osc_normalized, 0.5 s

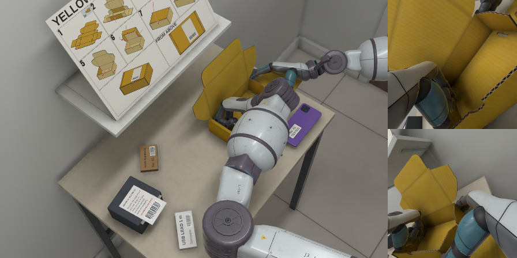R 811 -150 37, 1 94 -34, 100 -1 0, 119, tips 22 -14 151, 30 137 149, 6 136 151. L 816 35 29, 1 47 -88, -100 -1 -1, 0, tips 30 -54 100, 26 -59 154, 8 -55 93. Base. Camera 323 661 1338, 38 -37 -85, -75 -66 -5

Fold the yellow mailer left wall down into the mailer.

[0.000, 0.000, 0.000, 0.000, 0.000, 0.000, -0.94, 0.000, 0.000, 0.000, 0.000, 0.000, 0.000, 0.000, 0.000, 0.000, 0.002, 0.044, 0.006, 0.008, 0.003, -0.005, 1.00, 0.000, 0.000, 0.000, -0.007, -0.010, 0.003, 0.001, -0.002, -0.006, 0.000, 0.000, 0.000]
